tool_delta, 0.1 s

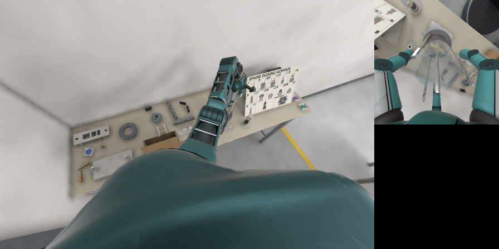R 241 640 520, 0 100 0, -94 0 -35, 104, tips 0 -60 152, 52 30 152, -52 30 152. Base. Head -20 62. Camera 1700, 0 88 47, 100 0 0

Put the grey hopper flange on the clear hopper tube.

R500500495500500500501t500499500i501500500m500500500 B500500500
